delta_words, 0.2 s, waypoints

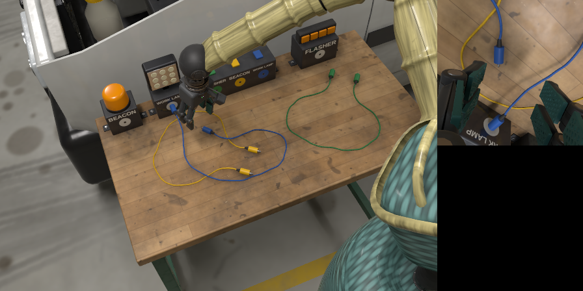R -154 1038 834, -13 99 10, -70 -2 -71, 64. Base. Camera 1148, -7 82 57, 100 9 0

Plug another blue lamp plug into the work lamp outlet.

R right 24 down 15 away 2 tipnear 2 ccw 7 tipright 4 B500500500
